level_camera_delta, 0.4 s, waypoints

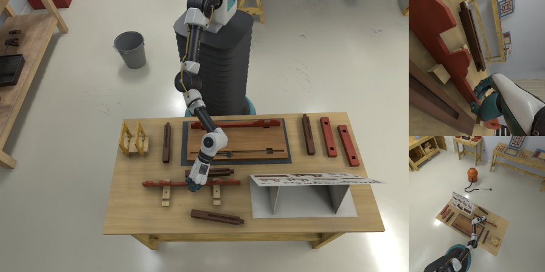R -122 1127 447, -56 83 0, -1 0 -100, 12, tips 16 36 122, 23 62 124, 6 64 124, -10 40 64, -21 39 58. Base. Camera 1156, -5 85 52, 100 6 0

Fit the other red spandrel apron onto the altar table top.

R500501500501499500510t499492502i501502501m500501501r500500502l500499502 B500500500
